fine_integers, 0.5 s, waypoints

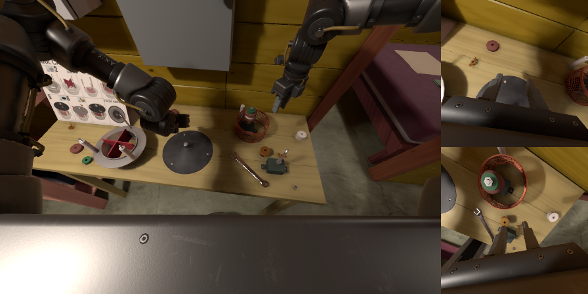R 542 -222 222, 0 1 -100, 57 -82 -1, 32. L 539 170 152, 68 -2 -73, -4 -100 0, 50. Base. Camera 120 0 619, 52 0 -85, 0 -100 0
54241,-22172,22212,-29910,-9305,0,3158,53945,17007,15193,29112,-538,11467,4995,0,0,0

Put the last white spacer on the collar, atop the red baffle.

59503,-23218,18015,-31369,-1425,-43,3158,58771,9107,12811,25354,-7284,12037,4995,2,0,-6
